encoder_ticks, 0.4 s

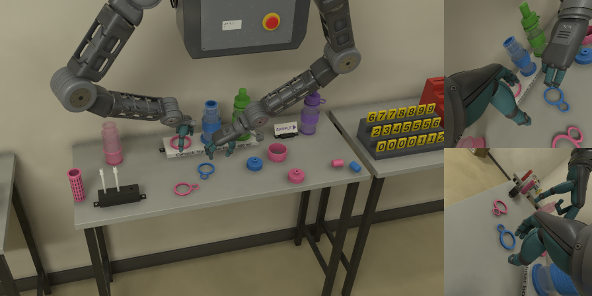R joints 12 31 -92 86 -8 -11 7, 165 9 69, 22 12 -97, -4 99 11, 50, tips 15 14 125, 24 79 126, 7 80 126, -10 40 66. L joints -20 46 -57 111 -32 -37 64, 188 132 139, 0 -1 -100, -89 46 -1, 86, tips 15 4 124, 24 -97 126, 6 -97 125, -10 -40 66. Torso joints 738. Base. Camera -1210 346 1213, 76 -19 -62, -23 -97 1
2189,2397,1003,3021,1954,1922,2132,50,15,14,125,24,79,126,7,80,126,-10,40,66,1825,2569,1398,3307,1679,1630,2775,86,15,4,124,24,-97,126,6,-97,125,-10,-40,66,738,0,0,2048

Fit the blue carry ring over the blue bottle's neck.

2290,2539,898,3146,2055,1905,2195,80,15,0,124,24,95,126,6,95,125,-10,41,65,1940,2556,1286,3242,1778,1710,2615,86,15,4,124,24,-98,126,6,-97,125,-10,-41,66,739,0,0,2048
